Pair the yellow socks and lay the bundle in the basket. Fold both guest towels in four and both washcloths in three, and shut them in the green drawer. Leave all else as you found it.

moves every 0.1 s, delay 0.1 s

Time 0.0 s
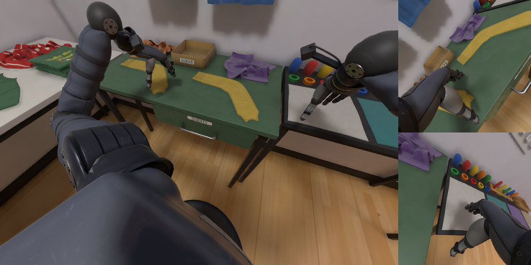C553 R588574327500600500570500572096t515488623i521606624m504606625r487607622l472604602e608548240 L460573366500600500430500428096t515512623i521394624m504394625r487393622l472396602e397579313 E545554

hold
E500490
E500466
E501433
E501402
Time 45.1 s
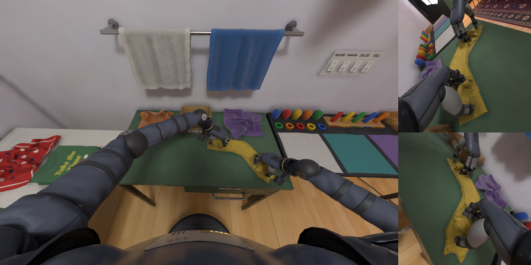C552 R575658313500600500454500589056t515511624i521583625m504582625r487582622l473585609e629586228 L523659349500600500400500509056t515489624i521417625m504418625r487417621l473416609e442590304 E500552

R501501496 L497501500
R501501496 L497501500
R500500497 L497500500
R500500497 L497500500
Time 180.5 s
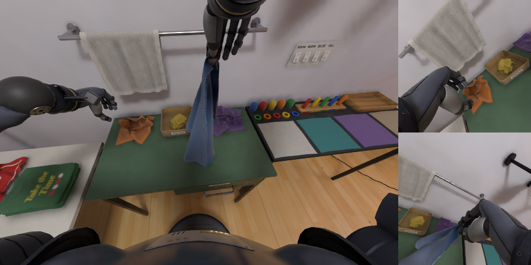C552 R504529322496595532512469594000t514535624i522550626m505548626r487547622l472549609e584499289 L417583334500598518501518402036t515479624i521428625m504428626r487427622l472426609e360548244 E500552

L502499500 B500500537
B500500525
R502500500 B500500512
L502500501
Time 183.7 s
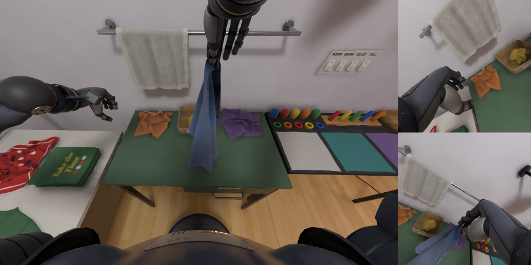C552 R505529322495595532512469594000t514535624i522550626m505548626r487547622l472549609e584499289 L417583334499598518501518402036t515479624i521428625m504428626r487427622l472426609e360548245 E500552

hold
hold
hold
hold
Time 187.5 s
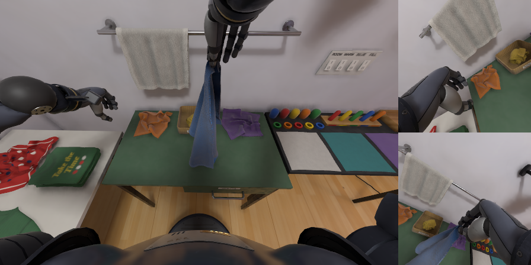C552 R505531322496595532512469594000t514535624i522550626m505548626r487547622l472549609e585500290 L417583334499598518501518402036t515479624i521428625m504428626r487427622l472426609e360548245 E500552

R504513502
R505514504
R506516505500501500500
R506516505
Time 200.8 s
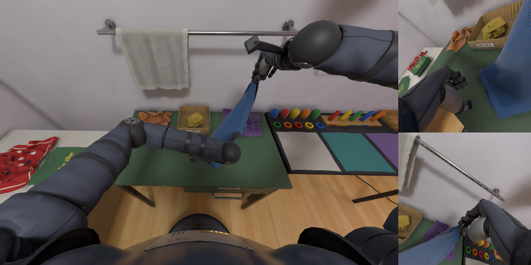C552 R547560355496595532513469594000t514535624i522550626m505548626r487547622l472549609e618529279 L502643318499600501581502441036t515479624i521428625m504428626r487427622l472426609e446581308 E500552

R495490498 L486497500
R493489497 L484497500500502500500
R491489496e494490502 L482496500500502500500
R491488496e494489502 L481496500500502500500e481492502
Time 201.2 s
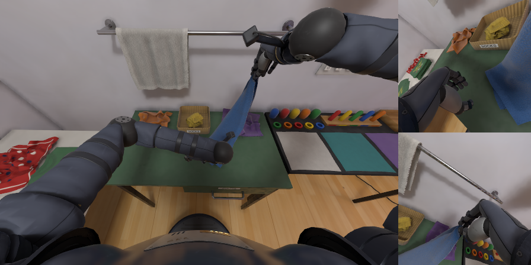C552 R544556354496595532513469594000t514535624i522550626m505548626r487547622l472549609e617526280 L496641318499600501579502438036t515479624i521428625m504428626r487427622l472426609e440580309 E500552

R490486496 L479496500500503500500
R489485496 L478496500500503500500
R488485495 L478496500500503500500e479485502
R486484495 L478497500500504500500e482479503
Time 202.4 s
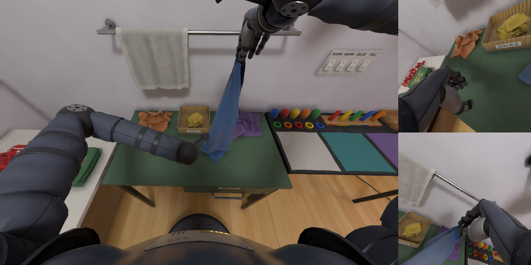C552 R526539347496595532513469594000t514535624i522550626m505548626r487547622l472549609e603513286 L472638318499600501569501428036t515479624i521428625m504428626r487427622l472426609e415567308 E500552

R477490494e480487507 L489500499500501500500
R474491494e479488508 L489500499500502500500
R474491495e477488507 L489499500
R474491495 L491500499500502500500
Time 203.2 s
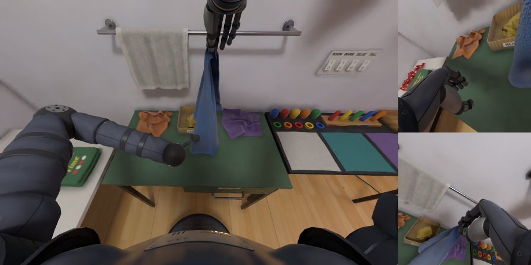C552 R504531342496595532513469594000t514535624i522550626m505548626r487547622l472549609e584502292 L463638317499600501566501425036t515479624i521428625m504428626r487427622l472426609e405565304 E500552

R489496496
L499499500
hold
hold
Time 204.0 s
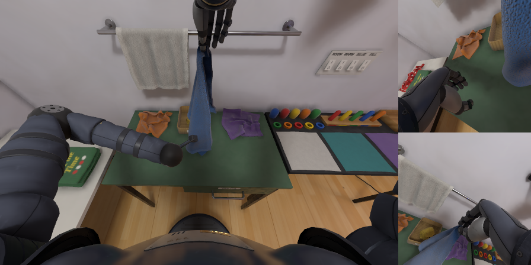C552 R500530341496595532513469594000t514535624i522550626m505548626r487547622l472549609e579501293 L462638317499600501565501424036t515479624i521428625m504428626r487427622l472426609e403564303 E500552

R490497491e492493497 L497500499500501500500
R495498489 L498500499500502500500
R501500486
R506502484 L501500498
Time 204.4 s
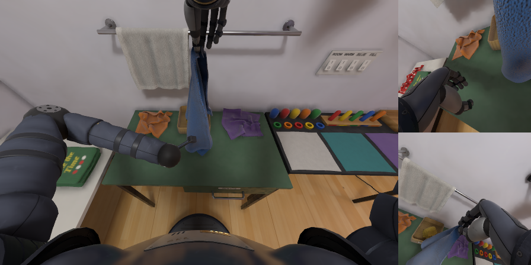C552 R496529336496595532513469594000t514535624i522550626m505548626r487547622l472549609e576498292 L461638317499600501563501422036t515479624i521428625m504428626r487427622l472426609e402564303 E500552

R510504482 L501500498
R512506479
R514507478 L500500499
R515508478 L500500498
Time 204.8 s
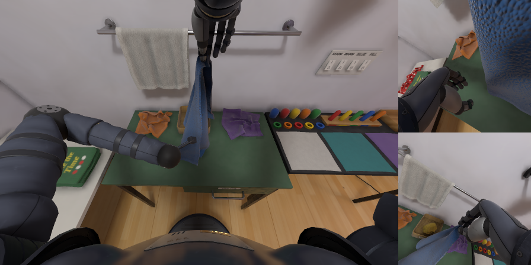C552 R502532327496595532513468594000t514535624i522550626m505548626r487547622l472549609e582498290 L461638316499600501563501422036t515479624i521428625m504428626r487427622l472426609e402564303 E500552

R516508481
R516509485e516501493 L500500499
R515509491e515502494 L500500499
R514509495499500500500e514505496
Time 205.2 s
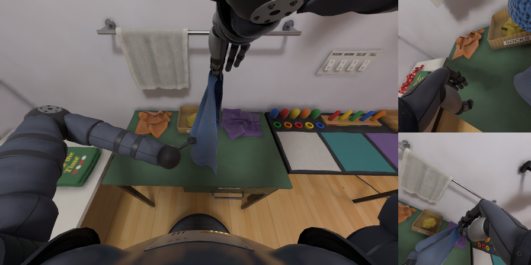C552 R508536320496595532513468594000t514535624i522550626m505548626r487547622l472549609e587499287 L461638316499600501563501422036t515479624i521428625m504428626r487427622l472426609e402564303 E500552

R513510499 L500500499
R513511502 L501500498
R513512505
R513512506 L502499499
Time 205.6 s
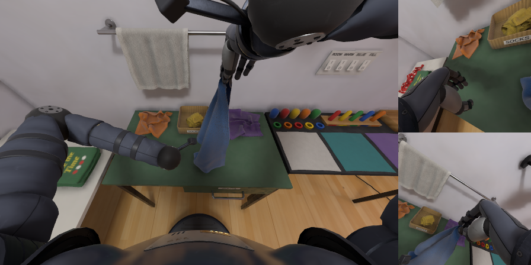C552 R514540320495595532513469594000t514535624i522550626m505548626r487547622l472549609e593502286 L461638315499600501563501422036t515479624i521428625m504428626r487427622l472426609e402565303 E500552

R512512508 L502499499
R511513510 L502500499
R510513511 L502500499
R510512511 L502500499
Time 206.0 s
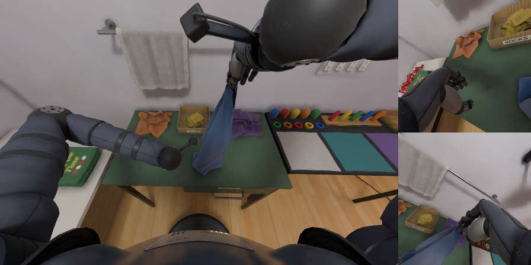C552 R519546324495595531513469594000t514535624i522550626m505548626r487547622l472549609e598507287 L462638315499600501563501422036t515479624i521428625m504428626r487427622l472426609e403565303 E500552

R509510511 L502500499e503498502
R508509511 L502500499e503498502
R507508510 Le502499501
R505507509 L501500499
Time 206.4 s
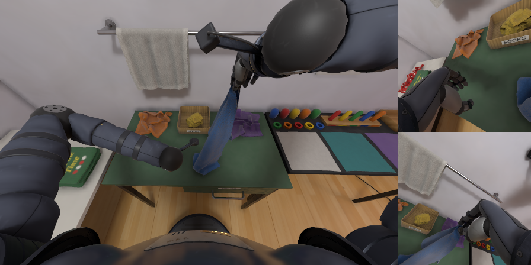C552 R523551330496595531513469594000t514535624i522550626m505548626r487547622l472549609e603513287 L463638314499600501563501422036t515479624i521428625m504428626r487427622l472426609e404565304 E500552

R504505508
R503504506 L501500500
R502503504
hold
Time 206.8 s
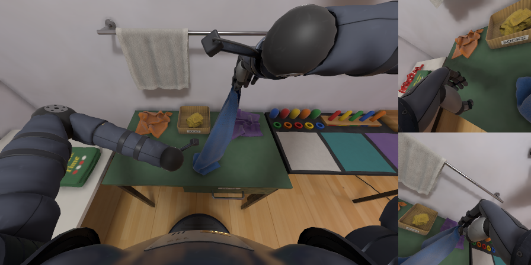C552 R524553333496595531513469594000t514535624i522550626m505548626r487547622l472549609e604515287 L463638314499600501563501422036t515479624i521428625m504428626r487427622l472426609e405565304 E500552

R500500501
R500500500
hold
hold
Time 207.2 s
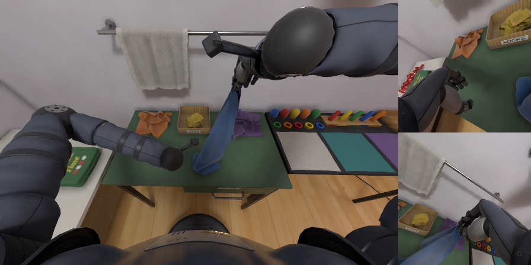C552 R525554333496595531513469594000t514535624i522550626m505548626r487547622l472549609e605515287 L463638314499600501563501422036t515479624i521428625m504428626r487427622l472426609e405565304 E500552

hold
hold
hold
hold
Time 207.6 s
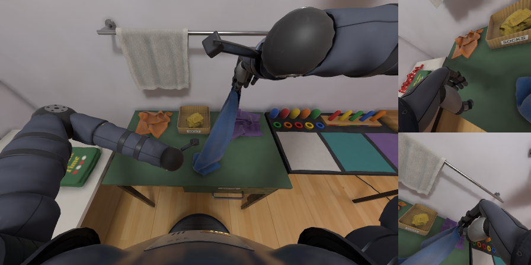C552 R525554333496595532513469594000t514535624i522550626m505548626r487547622l472549609e605515287 L463638314499600501563501422036t515479624i521428625m504428626r487427622l472426609e405565304 E500552

hold
hold
hold
hold
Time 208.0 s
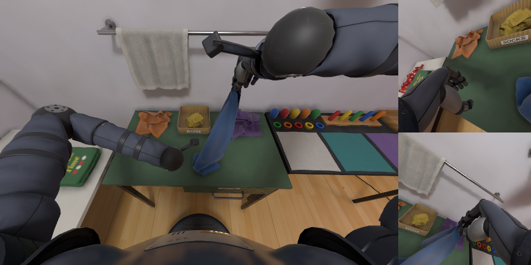C552 R525554333496595532513469594000t514535624i522550626m505548626r487547622l472549609e605515287 L463638314499600501563501422036t515479624i521428625m504428626r487427622l472426609e405565304 E500552

hold
hold
hold
hold
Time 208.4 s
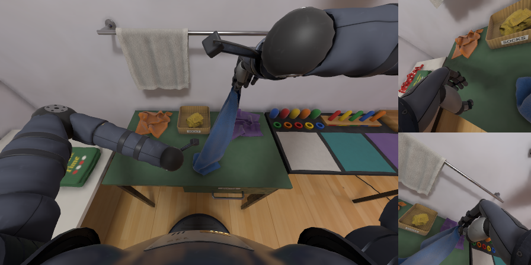C552 R525554333496595532513469594000t514535624i522550626m505548626r487547622l472549609e605515287 L463638314499600501563501422036t515479624i521428625m504428626r487427622l472426609e405565304 E500552

hold
hold
hold
hold
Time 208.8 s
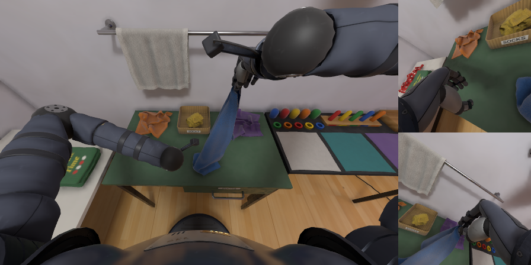C552 R525554333496595532513469594000t514535624i522550626m505548626r487547622l472549609e605515287 L463638314499600501563501422036t515479624i521428625m504428626r487427622l472426609e405565304 E500552

hold
hold
hold
hold
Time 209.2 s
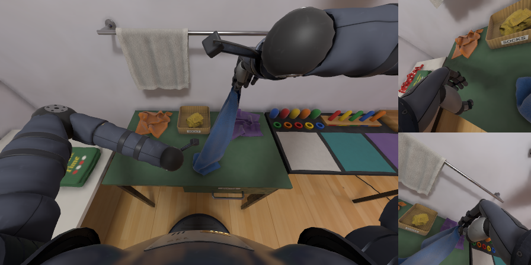C552 R525554333496595532513469594000t514535624i522550626m505548626r487547622l472549609e605515287 L463638314499600501563501422036t515479624i521428625m504428626r487427622l472426609e405565304 E500552

hold
hold
hold
hold
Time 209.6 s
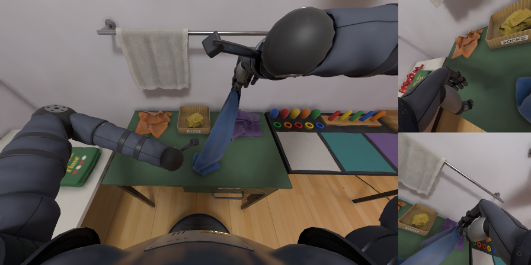C552 R525554333496595532513469594000t514535624i522550626m505548626r487547622l472549609e605515287 L463638314499600501563501422036t515479624i521428625m504428626r487427622l472426609e405565304 E500552

hold
hold
hold
hold
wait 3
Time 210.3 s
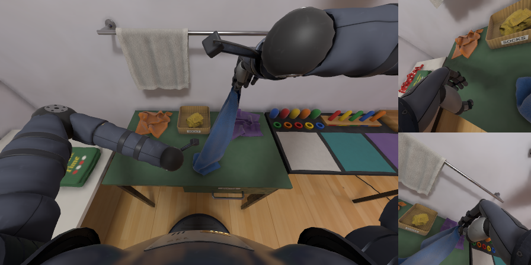C552 R525554333496595532513469594000t514535624i522550626m505548626r487547622l472549609e605515287 L463638314499600501563501422036t515479624i521428625m504428626r487427622l472426609e405565304 E500552

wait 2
R500500502 L501500500
R501501504 L502500500
R503503508 L505500500
R504505513e502503500 L507500501500501500500
R505507517e502504500 L510500502500502500500
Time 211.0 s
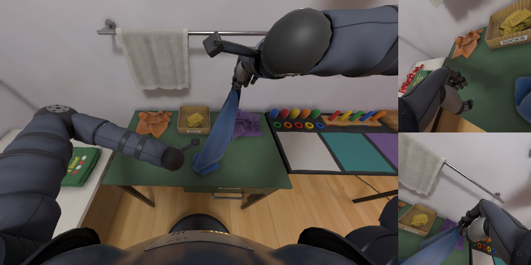C552 R525554335496595532513469594000t514535624i522550626m505548626r487547622l472549609e605516287 L464638315499600501563501422036t515479624i521428625m504428626r487427622l472426609e406565305 E500552

R505507520 L512500502500502500500
R506508521 L514499502500502500500
R506508521 L515500502500502500500
R506508520 L516500502500502500500
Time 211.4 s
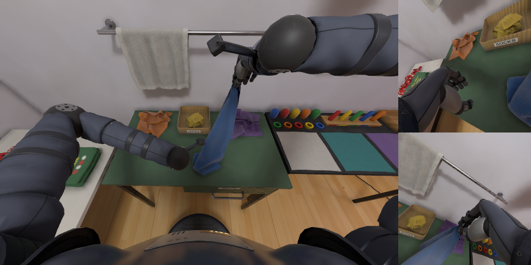C552 R527558344496595531513469594000t514535624i522550626m505548626r487547622l472549609e606519288 L469638315499600501561501420036t515479624i521428625m504428626r487427622l472426609e410566306 E500552

R505508518 L516500502500502500500
R504507515 L517500502500502500500e517501505
R504506513 L518500501500502500500e518499506
R504506512 L518500502501502500500
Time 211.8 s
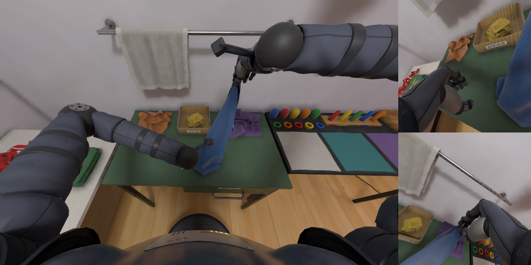C552 R530561352496595531513470594000t514535624i522550626m505548626r487547622l472549609e606523289 L477638316499600501558501419036t515479624i521428625m504428626r487427622l472426609e417567309 E500552

R504506510 L518501501500502500500
R503506510 L519503501500502500500
R503506510e500501501 L520504501500502500500
R503505509 L520504502500502499500
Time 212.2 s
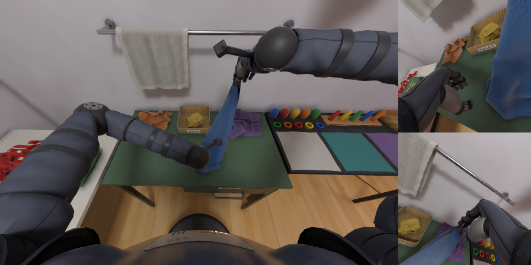C552 R531564357496595531513469594000t514535624i522550626m505548626r487547622l472549609e607525290 L485639317499600501556502417036t515479624i521428625m504428626r487427622l472426609e425568310 E500552

R503504509 L521504502500502499500
R503505508 L522506501500502500500
R502504507 L522507501500502500500e522504501
R503504506 L523507501501502500500e522503501
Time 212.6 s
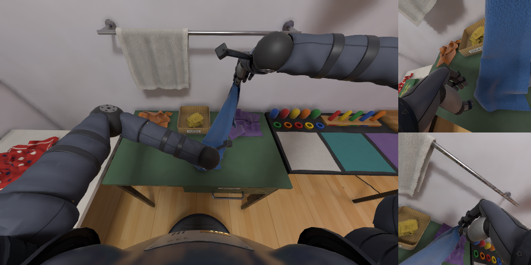C552 R533566361496595531513469594000t514535624i522550626m505548626r487547622l472549609e607526291 L494641318499600501553501415036t515479624i521428625m504428626r487427622l472426609e433571311 E500552

R502504505 L523506501501502500500e522504500
R501503504 L523507501500502500500
R501503503 L522507501500502500500
R501502502 L518506500
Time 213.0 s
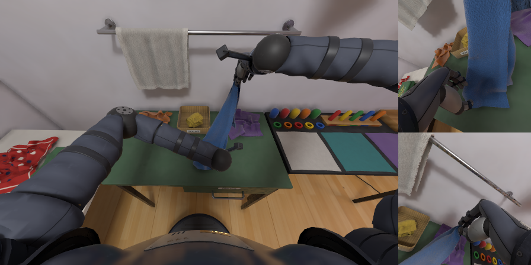C552 R533568364496595531513469594000t514535624i522550626m505548626r487547622l472549609e607527291 L506644319499600502550502414036t515479624i521428625m504428626r487427622l472426609e445573311 E500552

R501501501 L514505500500501499500e510509496
R500501500 L510503501e504511496
L505502500500501500500e501509497
L502501500e500506498
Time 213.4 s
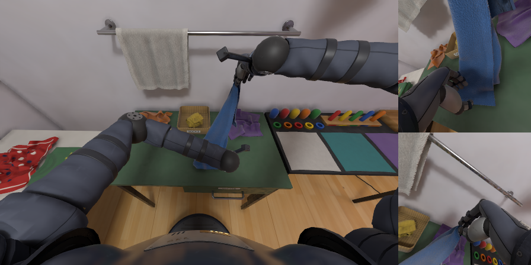C552 R534569364495595532513469594000t514535624i522550626m505548626r487547622l472549609e607528291 L511647319499600501549502413036t515479624i521428625m504428626r487427622l472426609e448577310 E500552

hold
hold
hold
hold
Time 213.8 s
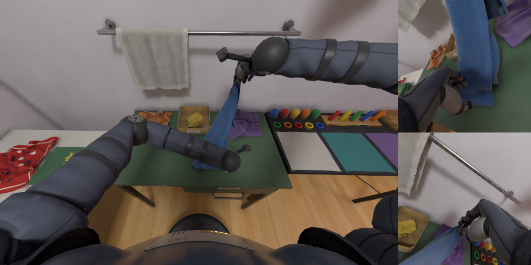C552 R534569364496595532513469594000t514535624i522550626m505548626r487547622l472549609e607528291 L512647319499600501549502413036t515479624i521428625m504428626r487427622l472426609e448578309 E500552

hold
hold
hold
hold
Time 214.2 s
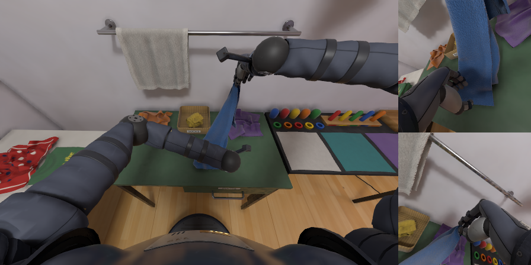C552 R534569364496595532513469594000t514535624i522550626m505548626r487547622l472549609e607528291 L512647319499600501549502413036t515479624i521428625m504428626r487427622l472426609e448578309 E500552

hold
hold
hold
hold
hold
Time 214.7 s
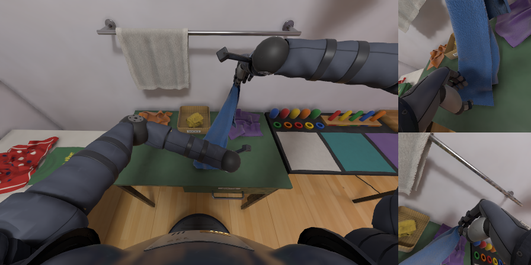C552 R534569364496595532513469594000t514535624i522550626m505548626r487547622l472549609e607528291 L512647319499600501549502413036t515479624i521428625m504428626r487427622l472426609e448578309 E500552

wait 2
L503501498t500496500i500504500m500505500r500504500l500504500
L506502497500501500500t500495500m500506500r500505500l500505500e503510496
L510504496501502500500i500505500r500505500e505514494
L512506495501502500500i500501500m500501500e508517492
L513508494501503500500t501488497i500506498m500504498e508520490
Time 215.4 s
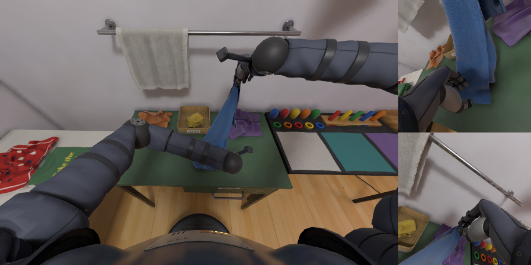C552 R534569364496595531513469594000t514535624i522550626m505548626r487547622l472549609e607528291 L514648318499600502547502412027t515474624i521432625m504433626r487432622l472430609e450582307 E500552

L512509494500503500500t500498500i500502500m500501500e507519490
L510509496500503500500t501491498i500505499m500503499e506516491
L508510497501503500500t499505501i500498501m500498500e505513492
L505511498501502500500m500498500e502511493
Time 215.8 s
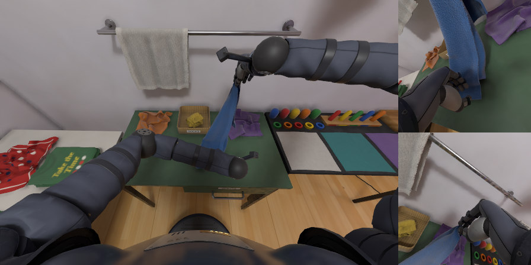C552 R534569364496595532513469594000t514535624i522550626m505548626r487547622l472549609e607528291 L520652316499600502543503410016t516467623i521437624m504436625r487433622l472431609e454591303 E500552

L502512499501502500500e500511494
L500513499e499511493
L500513500e498511493
L500510500e499510493
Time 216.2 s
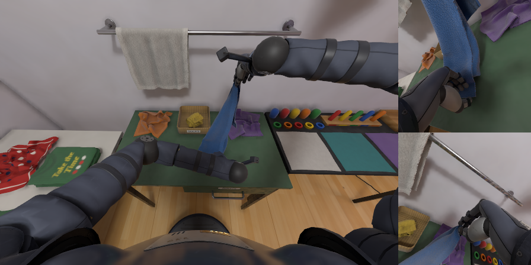C552 R534569364496595532513469594000t514535624i522550626m505548626r487547622l472549609e607528291 L521657315498600503541504409024t515472624i521434625m504433625r487433622l472431609e454595300 E500552

L500507500e498509494
hold
Lm500500501
hold
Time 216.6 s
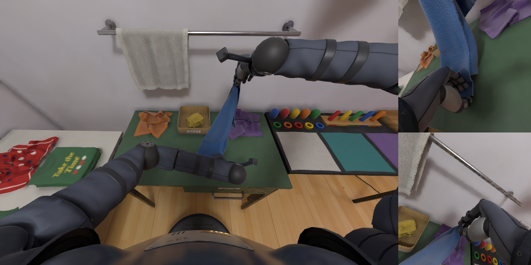C552 R534569364496595532513469594000t514535624i522550626m505548626r487547622l472549609e607528292 L521660316499600504541504409023t515473624i521434625m504434625r487433622l472431609e453598298 E500552

hold
Li501499501
hold
Lt500497500i500503500m500504500r500504500l500505500
Li500505500m500505500r500505500
L500502499t500497500i500506500m500505500r500505500l500506500
Lt500497500i500505500m500505500r500505500l501506500
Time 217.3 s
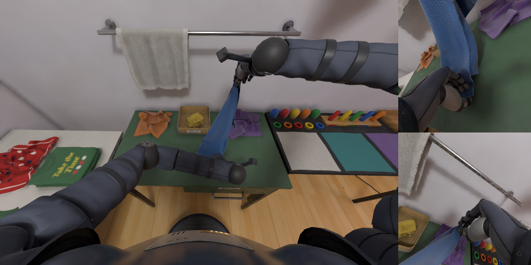C552 R534569364496595532513469594000t514535624i522550626m505548626r487547622l472549609e607528291 L521660316499600504541504409018t515470624i521437626m504438625r487437622l472435609e453598298 E500552

Li500506499m500505500r500505500l501506500
Lt500497500i500506499m500505500r500505500l500506500
Lt500497500i500505500m500505500r500505500l500506500
Lt500496500i500504500m500504500r500505500l500506500
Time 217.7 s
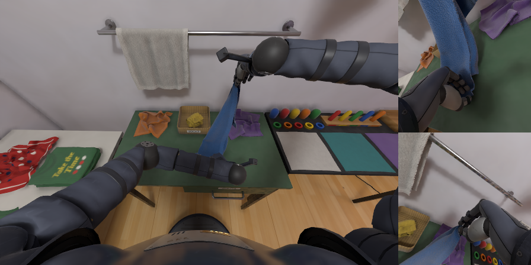C552 R534569364496595532513469594000t514535624i522550626m505548626r487547622l472549609e607528291 L521660316499600504541504409008t515467624i521444625m504444625r487444622l472443610e453598298 E500552

Lt500496500i500505500m500504500r500505500l500506500
Lt500495500i500506500m500505500r500506500l500506500
Lt500495500i500506499r500506500
Lt500494500i500501499m500505500
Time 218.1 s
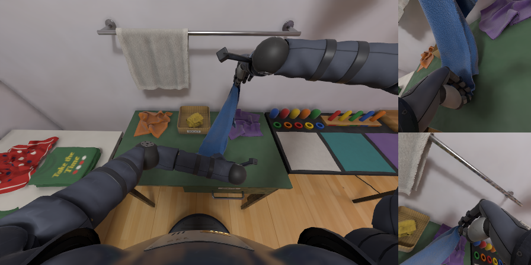C552 R534569364496595532513469594000t514535624i522550626m505548626r487547622l472549609e607528292 L521660316499600504541504409002t514465625i521447626m504449625r487450622l472450610e453598298 E500552

Lt501493500m500505500
Lt501496499i499503499m500501500
Lt503483494i499511497m501504498
Lt505470487i498518493m501507496
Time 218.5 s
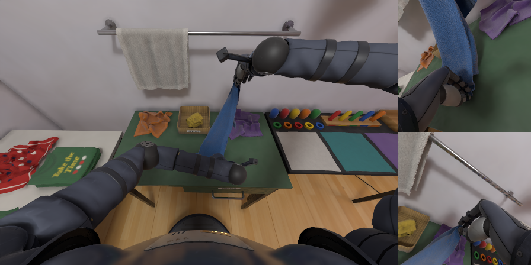C552 R534569364496595532513469594000t514535624i522550626m505548626r487547622l472549609e607528292 L521660316499600504541504409000t513463625i521447626m504451626r487453622l472451610e453598298 E500552

Lt506464481i498523490m501510494
Lt505470484
Lt505474485
Lm502508496
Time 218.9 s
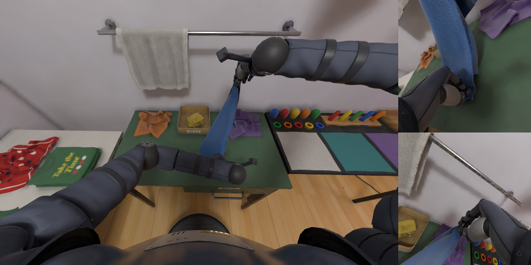C552 R534569364496595532513469594000t514535624i522550626m505548626r487547622l472549609e607528292 L521660316499600504541504409000t512452622i521452625m502453624r487453622l472451610e453598298 E500552

Lt507474485i498518491
hold
hold
Lm503509496
hold
hold
Lt507474485i497518491
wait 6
L499500500
L499497500e497505498
L498492500e496506497
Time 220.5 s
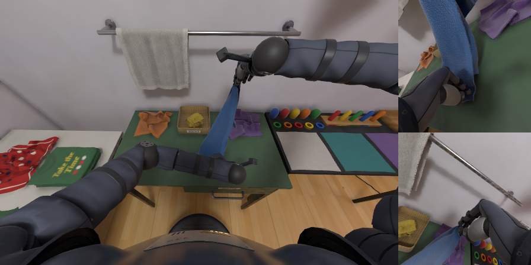C552 R534569364496595532513469594000t514535624i522550626m505548626r487547622l472549609e607528291 L521659316499600504541504409000t513452622i522453625m502453625r487453622l472451610e453598298 E500552

L498488501e495503498
L497486502e495504497
L497486501e495506496
L498486501
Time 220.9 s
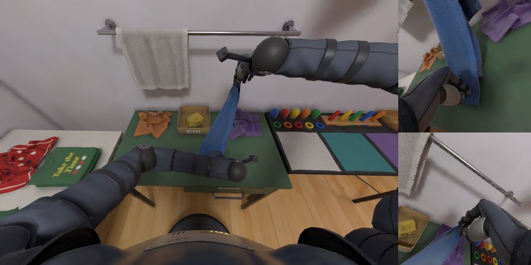C552 R534569364496595532513469594000t514535624i522550626m505548626r487547622l472549609e607528291 L520654316499600503541504409000t513452622i522453625m502453625r487453622l472451610e451600297 E500552

L498486501t503500501i499500500m502498500r500496500l500496500
L498486502t502502501i500499500m501497500
L498487501t501505501i501498501r500497500
L498490501i501500500m500498500
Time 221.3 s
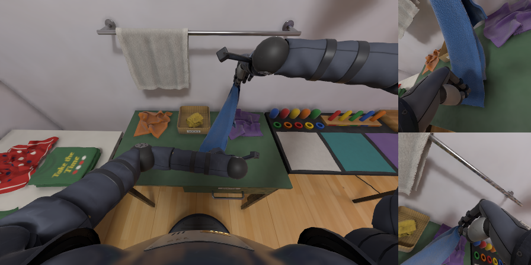C552 R534569364496595532513469594000t514535624i522550626m505548626r487547622l472549609e607528291 L519648317499600503541504409000t513453622i522450626m503451625r487449622l472448610e450600297 E500552

L498494501t500503500
L499497500t500501500
L500499500
Lm499499501
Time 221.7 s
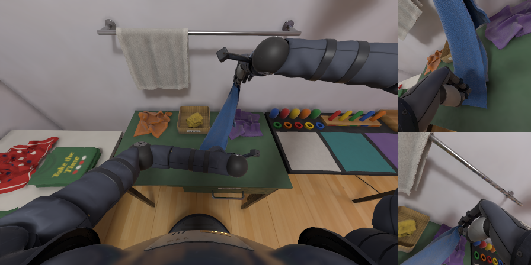C552 R534569364496595532513469594000t514535624i522550626m505548626r487547622l472549609e607528291 L519646317499600503541504409000t514454622i523450626m503451625r487449622l472447610e449599298 E500552

Lt500502500m499498501
Lt499502500i501499500
L500502500t499508501i502494502m499493502r500495500l500495500
L500504500t500517502i501484503m499487502r500486501l499487500
L501506500500499500500t500523501i502476503m500484501r500483500l500484500
L502508500t501518500i501481500m500483500r501488499
